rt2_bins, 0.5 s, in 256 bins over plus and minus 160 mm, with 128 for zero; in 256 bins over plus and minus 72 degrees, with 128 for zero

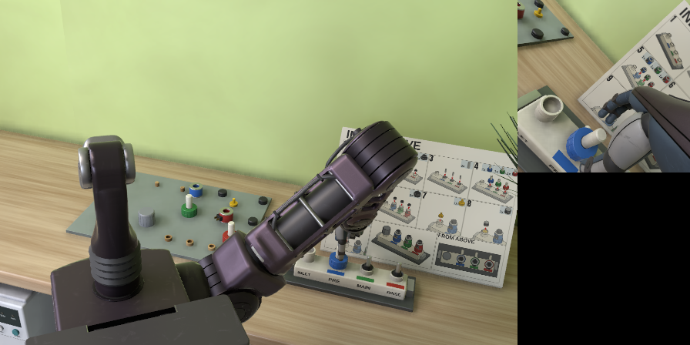R 296 -511 94, 2 -1 -100, 87 -49 2, 54, tips 12 6 105, 20 72 105, 5 72 105, -8 33 53, -18 32 48. Base. Camera -581 62 877, 79 -33 -51, -36 -93 5

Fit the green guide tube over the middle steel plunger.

0 173 161 156 128 128 134 89 128 128 128 128 128 128 128 128 128 128 129 130 128 128 129 128 128 128
